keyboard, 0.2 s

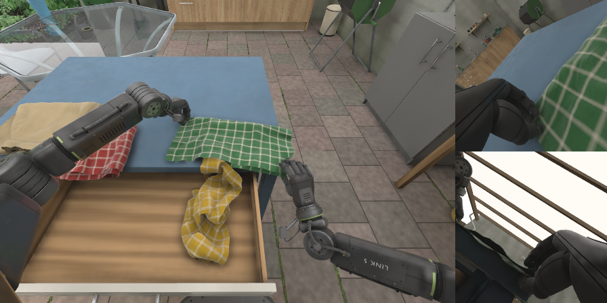R 158 472 328, -26 29 92, -8 -96 28, 15, tips 13 27 103, 17 54 105, 3 56 105, -10 54 102, -24 55 92. L -150 459 524, 5 99 13, -37 14 -92, 9, tips 13 -30 104, 18 -52 105, 3 -51 105, -10 -46 102, -23 -48 91. Base. Head 0 50. Camera 1263, 0 77 64, 100 0 0

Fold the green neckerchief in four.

R> d1 r3 s1 i1 e1 x10 index 0 -1 -1 ring 0 -1 0 little 0 -1 0 L> z2
